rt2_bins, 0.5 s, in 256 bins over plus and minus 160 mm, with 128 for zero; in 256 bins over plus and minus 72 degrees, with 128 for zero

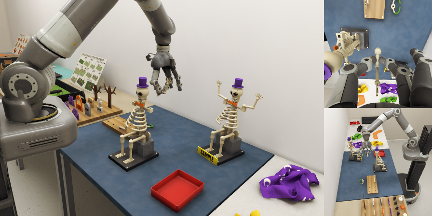R 614 131 302, 1 -2 -100, 98 19 1, 3, tips 0 -16 175, 30 95 176, 0 11 177, -30 95 176. Base. Camera -13 -755 636, 54 76 -37, 82 -56 5

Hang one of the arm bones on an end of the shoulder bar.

0 71 63 152 127 128 128 255 128 128 128 128 128 128 128 128 128 128 128 128 128 128 128
